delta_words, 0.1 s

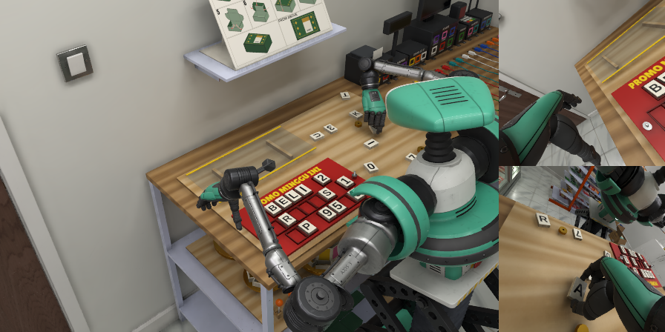R 407 1018 1501, -1 100 0, 16 0 -99, 24, tips 15 20 124, 15 73 125, 6 44 71, -10 40 63, -21 40 56. L -107 917 965, 0 100 -1, 64 -1 -77, 96, tips 15 12 123, 21 -106 124, 4 -106 125, -13 -107 122, -28 -104 102. Base. Camera 1898, -3 62 79, 100 5 0

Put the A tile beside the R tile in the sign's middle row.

R left 13 up 25 near 17 cw 6 close 15t501514497i501485497m500500498r500500498l501501498 L right 0 B500500500
